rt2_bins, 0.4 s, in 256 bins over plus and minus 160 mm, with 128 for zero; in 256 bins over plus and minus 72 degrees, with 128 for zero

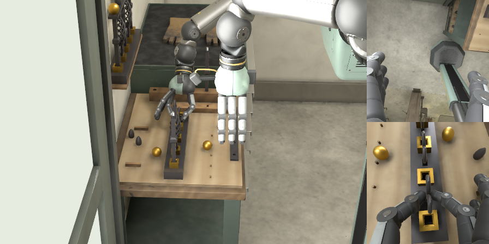R 555 -247 924, 8 65 -75, 100 -4 6, 4, tips 0 -12 145, 23 78 145, 0 10 146, -23 78 145. L 409 338 1268, 0 0 -100, 0 -100 0, 126, tips 0 76 145, 23 -74 147, 0 -74 147, -23 -74 147. Base. Camera 479 1578 2025, 3 -85 -52, -100 -3 -1

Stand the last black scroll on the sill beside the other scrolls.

0 123 123 162 125 123 135 202 128 117 128 128 139 122 128 139 129 128 139 122 128 128 128 128 128 128 0 128 128 128 128 128 128 128 128 128 128 128 128 128 128 128
